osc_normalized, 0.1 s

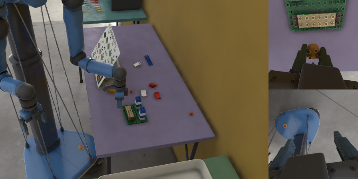R 229 -229 930, 0 0 -100, 0 -100 0, 94. L 391 222 852, 0 0 -100, 62 -78 0, 30. Base. Camera 1148 -681 1969, -45 62 -65, 79 62 4

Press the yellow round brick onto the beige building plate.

[0.000, 0.000, 0.000, 0.000, 0.000, 0.000, -1.00, 0.023, 0.072, -0.003, 0.000, -0.001, -0.048, 0.99, 0.000, 0.000, 0.000]
